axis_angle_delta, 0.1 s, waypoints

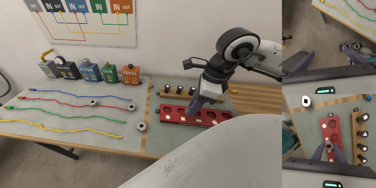R 252 -338 94, 1 2 -100, 58 -81 -1, 41. L 365 473 282, 0 0 -100, 0 -100 0, 128. Base. Head -28 46. Camera 141 -38 438, 61 -32 -72, -47 -88 0

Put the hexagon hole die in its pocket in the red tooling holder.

right position: -1.5 -4.1 0.0; rotation: -0.08 0.04 -1.00 9.2; gripper: 2.8
left position: 0.0 0.0 0.0; rotation: 1.00 0.03 -0.01 0.1
base: 0.0 0.0 0.0
head: 0.4 0.0
